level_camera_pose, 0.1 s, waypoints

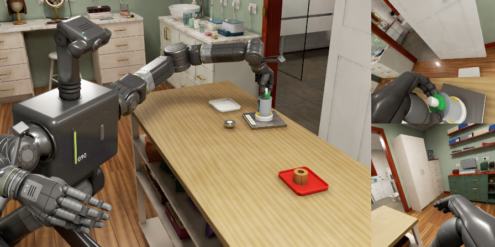R -197 472 664, 75 58 32, 55 -28 -79, 96, tips 15 -12 123, 21 106 124, 4 106 125, -13 107 122, -28 104 102. L 314 570 1548, -1 100 0, -53 -1 -85, 30, tips 17 -24 124, 24 -69 125, 6 -68 125, -10 -40 60, -21 -40 55. Base. Camera 699, -1 41 91, 100 2 0
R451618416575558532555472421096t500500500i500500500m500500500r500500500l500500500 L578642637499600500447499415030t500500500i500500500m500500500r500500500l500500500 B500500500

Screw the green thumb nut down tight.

L578642637499600500406499467016t499484496i499509498m500507498r500499498l500499498
